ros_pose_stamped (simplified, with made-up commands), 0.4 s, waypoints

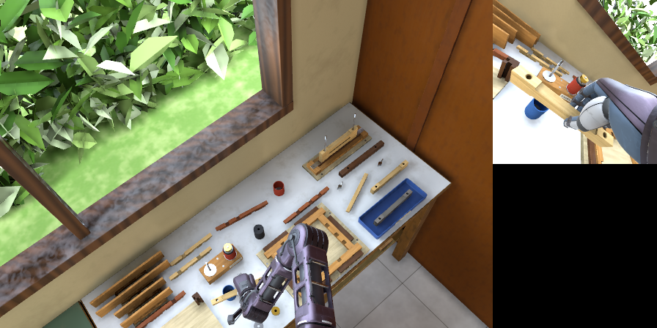R 303 -434 938, 6 -12 -99, 47 -87 14, 12, tips 12 28 106, 19 52 104, 3 52 102, -8 34 55, -18 32 50. Base. Camera 98 -23 2397, 14 -51 -85, -99 -10 -10
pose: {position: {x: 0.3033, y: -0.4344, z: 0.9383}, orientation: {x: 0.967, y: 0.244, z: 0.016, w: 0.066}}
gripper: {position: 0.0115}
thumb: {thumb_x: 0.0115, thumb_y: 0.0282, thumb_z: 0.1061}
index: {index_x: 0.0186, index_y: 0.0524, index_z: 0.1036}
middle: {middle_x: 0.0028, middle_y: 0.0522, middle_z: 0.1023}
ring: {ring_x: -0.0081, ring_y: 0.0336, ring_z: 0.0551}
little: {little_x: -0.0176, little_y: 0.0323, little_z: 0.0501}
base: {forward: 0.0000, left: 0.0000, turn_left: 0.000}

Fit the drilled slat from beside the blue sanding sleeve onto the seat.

pose: {position: {x: 0.4182, y: -0.5122, z: 1.0252}, orientation: {x: 0.903, y: 0.429, z: 0.007, w: 0.021}}
gripper: {position: 0.0000}
thumb: {thumb_x: 0.0108, thumb_y: 0.0412, thumb_z: 0.1025}
index: {index_x: 0.0183, index_y: 0.0480, index_z: 0.1022}
middle: {middle_x: 0.0032, middle_y: 0.0470, middle_z: 0.1001}
little: {little_x: -0.0181, little_y: 0.0324, little_z: 0.0494}
base: {forward: -0.0001, left: 0.0000, turn_left: 0.000}
